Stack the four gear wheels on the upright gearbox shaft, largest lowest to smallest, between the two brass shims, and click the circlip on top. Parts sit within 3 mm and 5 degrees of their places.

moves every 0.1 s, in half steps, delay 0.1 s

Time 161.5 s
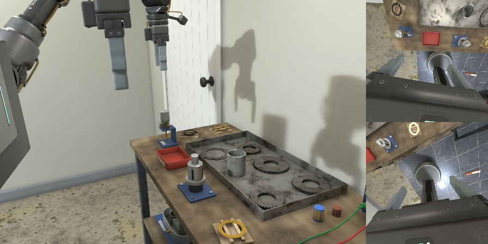C519 R475523369500600500521500402110e445439308 L481535489500600500520500402110e418460492

hold
B501500503
B504500510
B508500521
L501502504 B513500532
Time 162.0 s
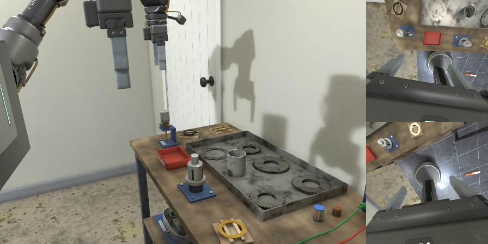C519 R476523372500600500524500403110e449439310 L479535492500600500523500403110e416460494

B517501542
L501502504 B520501550
R501500504 B522501557
L498500501 B525501564
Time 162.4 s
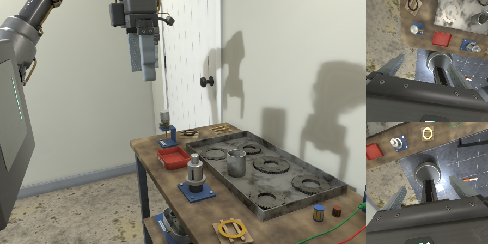C519 R483523389500600500538500407110e465439323 L468535508500600500538500407110e405460500

R498500501 B528502570
R499500502 L499500502 B530502575
L499502504 B530502576
B531502577
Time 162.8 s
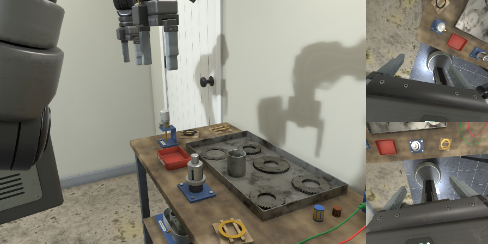C519 R488524417500600500557500418110e485439348 L446535529500600500557500418110e386460507

B531502578
B531502577
B530502575
B528502571
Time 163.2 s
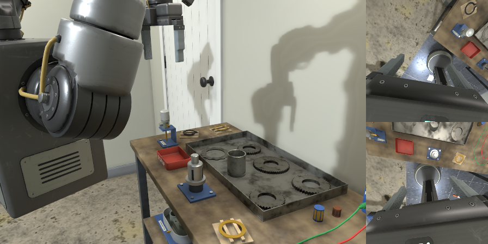C519 R486523445500600500575500434110e499439378 L420535544500600500575500434110e366460509

B525502565
B523502557
B520501549
B516501540
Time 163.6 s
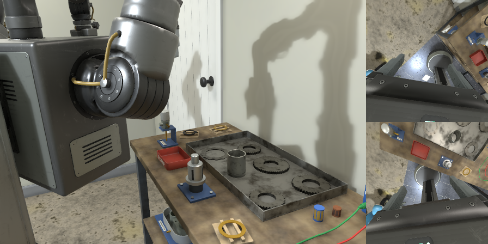C519 R480523466500600500586500448110e505439402 L397535552500600500586500448110e351460508

L503498497 B512501530
L503498497 B509501521
R501500496 B505501511
R503500495 L504498499 B501501500
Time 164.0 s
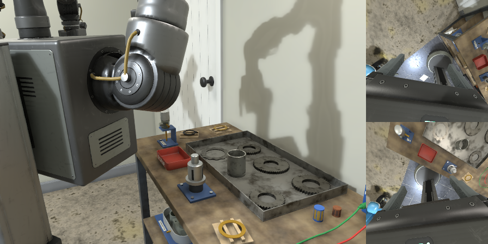C519 R477524474500600500589500454110e507439412 L388535554500600500589500454110e346460507

L503498497 B499501489
B499501479
B500501469
L504500501 B500501460
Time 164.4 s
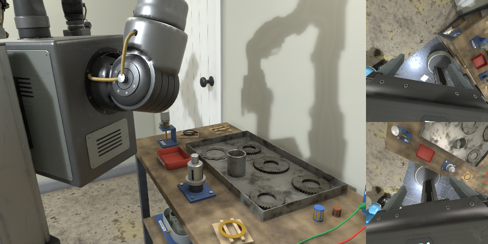C519 R482523470500600500586500449110e507439406 L398535555500600500586500449110e352460511

B500501451
R502500499 B500501442
B500501436
R503498495 L503498497 B500501431
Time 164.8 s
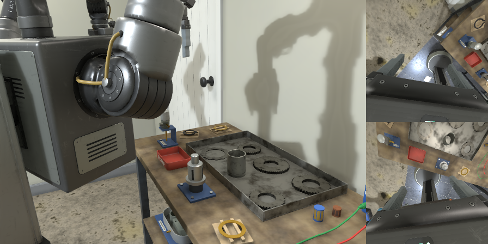C519 R493524458500600500576500435110e507439391 L425535556500600500576500435110e373460520

B501501427
B501501423
B500501421
B500501420
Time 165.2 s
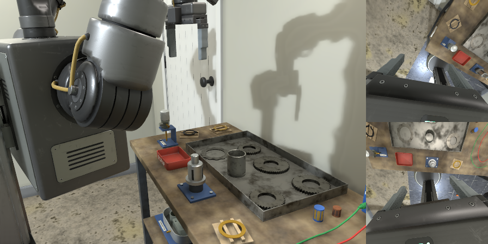C519 R505523438500600500559500419110e503439370 L462535550500600500559500419110e402460527

B501501423
B501501424
B501501428
B501501432
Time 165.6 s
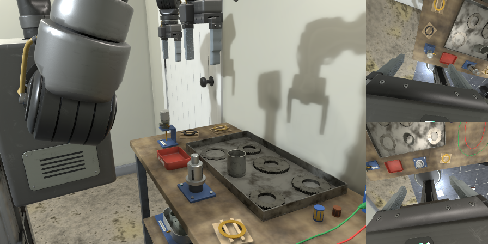C519 R512523417500600500539500408110e494439351 L496535535500600500539500408110e433460527

B500501440
R498500501 B500501446
L496498501 B501501454
B501501463
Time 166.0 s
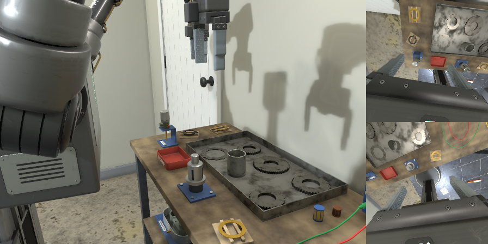C519 R514523401500600500523500403110e485439338 L517535520500600500523500403110e454460522

B501501473
R501500504 L499502502 B501501484
R499500504 L497500503 B501501493
L497500503
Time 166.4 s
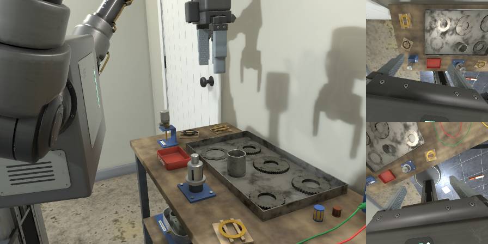C519 R514524395500600500518500402110e482439335 L524535515500600500517500402110e461460520

hold
hold
hold
B500500500
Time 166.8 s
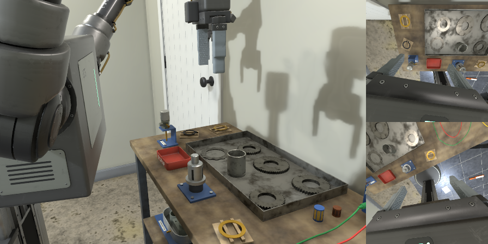C519 R514523396500600500518500402110e482439335 L524535515500600500517500402110e461460521

L499498504499500498500
L494492518498500492500
L489486536498498486500
L481484553496496478500e432504539
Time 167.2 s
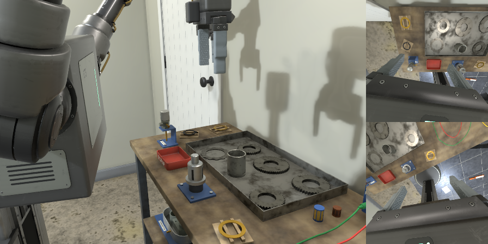C519 R514524395500600500517500402110e482439335 L523534519505600499518498402110e456460524

L477482562495498472500e410512551
L475484562493498467500e396526561
L477488560492498461500e387544567
L481494553489500457500e386564568
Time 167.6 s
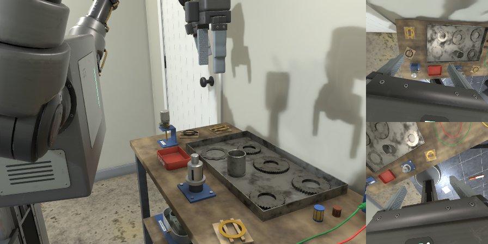C519 R514523396500600500518500402110e483439335 L518530532529596494518488402110e434466537

L489500538486502456500e395580563
L499504521486502454500e406594558
L509502504486504454500e425602551
L516500490484506457500e441604545
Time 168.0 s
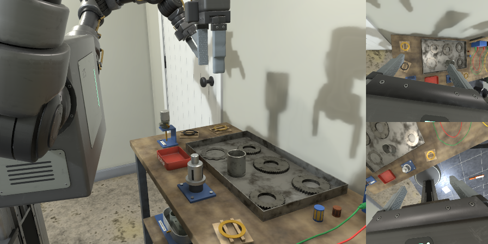C519 R514523396500600500518500402110e482440335 L518531537558580483510473404110e415485549

L523496477485506460500e462600537
L524492473487506466500e481588528
L521490472489506474500e491572521
L516492475493504481500e497550513
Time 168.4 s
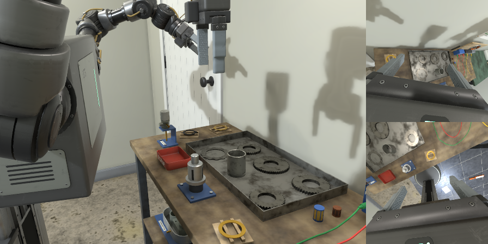C519 R514523396500600500518500402110e482439335 L522529532575560473497462407110e410503556

L510494485495502489500e500532508
Le501516504
hold
L500500500
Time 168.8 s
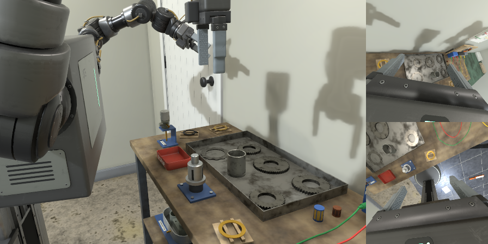C519 R514523396500600500518500402110e482439335 L524529530578556471494461408110e410508557

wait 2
L501502502
L500506506498498501500e496504501
L499512513496496501500e496508501
L499518519494496502500e497516503
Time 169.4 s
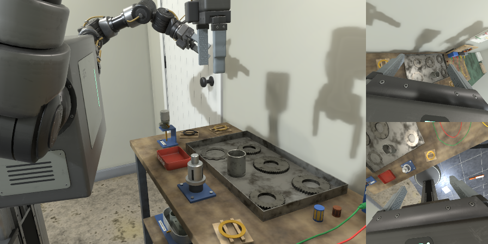C519 R514523396500600500518500402110e482439335 L524530531578556471495460409110e409508557

L498526525495494503500e499522504
L499534529493492506500e502528506
L500542531489490507500e501528504
L500550531488490509500e503532505
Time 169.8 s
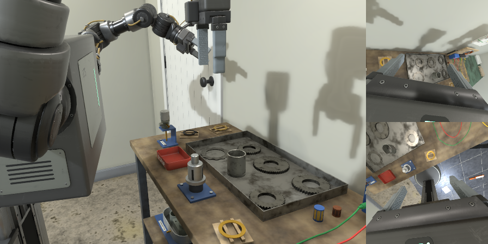C519 R514523396500600500518500402110e482439335 L524536537577557472501455411110e409514558

L501556529488490509500e508538506
L505564526489490511500e515544509
L510572520487492514500e522544506
L512576513488494516500e526544505
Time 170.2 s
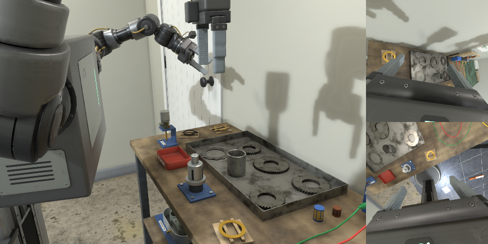C519 R514523396500600500518500402110e482439335 L524548543575560472511447416110e413523559

Re500500500 L514578505490496515500e534540503
L518578497490496517500e538536504
L521576492493498519500e549530504
L522576488495502520500e552520503
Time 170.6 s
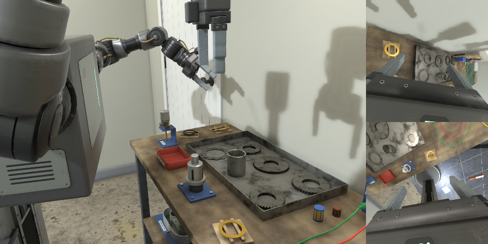C519 R514523396500600500518500402110e483439335 L528565544568566469520442421110e421530560

L523570484499502521500e558518499
L521564484502504522500e562508498
L519558485504504522500e561500496
L518548489508504521500e561488496
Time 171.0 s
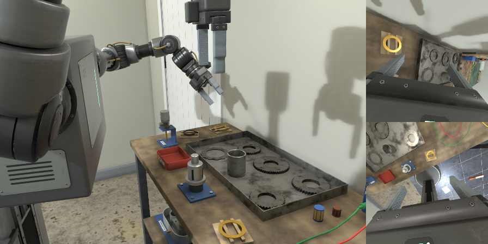C519 R514523396500600500518500402110e482439335 L532580540556576467527445421110e434532559

L513540494512504522500e561482494
L511530503514504521500e558476491
L507524511516504521500e553468488
L505514517517502518500e545466492
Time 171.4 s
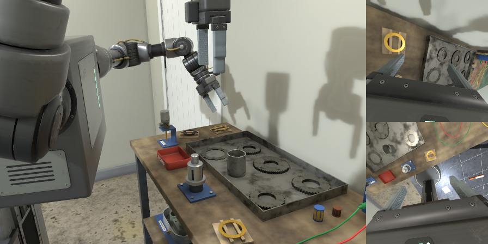C519 R514523396500600500518500402110e482439335 L535588540543586472531457416110e446527557

L502504524519502516500e539462490
L499500527519500516500e536464488
L498494530518498514500e534464487
L496490530518498512500e522464490
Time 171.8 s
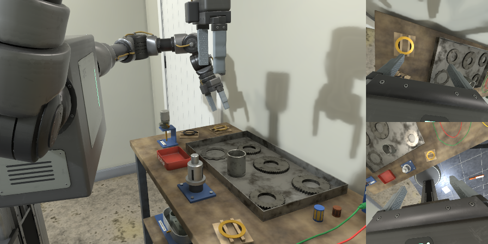C519 R514524396500600500518500402110e482439335 L536589545532593484535472411110e453520555

L496486530515498509500e516468492
L495486528512498507500e514474492
L496488524512498507500e511478493
L496490518e509480494
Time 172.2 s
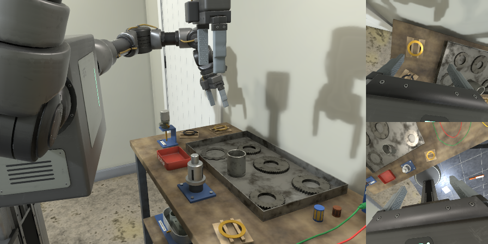C519 R514523396500600500518500402110e483439335 L535586552527596494538484409110e456514553

L498492509505500503500e505490497
Le503494497
hold
L500500500
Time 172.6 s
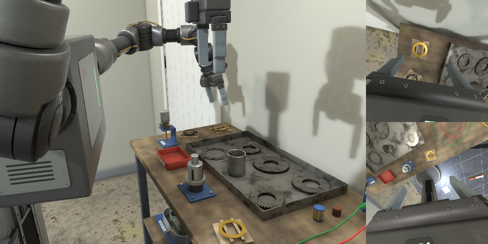C519 R514524396500600500518500402110e482440335 L534585553525597497538487408110e457512552

hold
R500500500500502500460 L500502500500500500462
R506508500500516500460e522506498 L504512507501500512500
R516516500500538500460e541514497 L508524514503500526500e575482463
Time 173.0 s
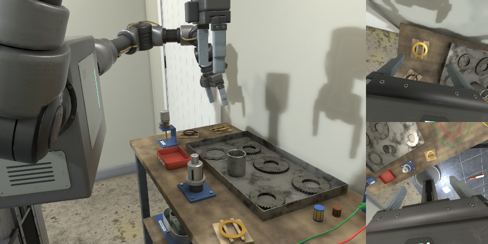C519 R514524396500600500513500401106e484440335 L534586554522598497538489408102e460511551

R531526498500562500460e548520500 L513536517504500532500e600486449
R540536496500582500460e547524504 L513544519505502534500
R541540497500594500469e547528506 L508542514504502524500
R539538500500596500500e547528506 L504534507
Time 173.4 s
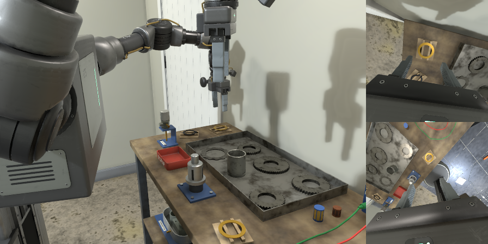C519 R522531395500600500458500409049e494445336 L537594558500600500539500408072e480512540

R535536501500594500500 L497520503
R535536499499596498500
R539540498499596498500 L500500500
R543540497500596500500
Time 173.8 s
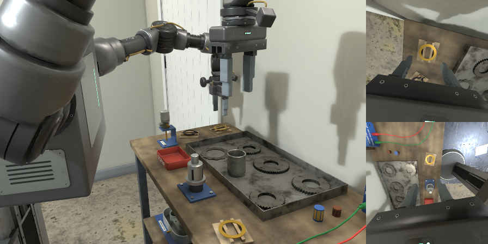C519 R530539395500600500409500458046e504452337 L537597558500600500539500408072e480513540

R543540497502596499500
R539540498499594498500e536532505
R537538500499596498500e534532510 L498500501
R537538500500596500500e535536507
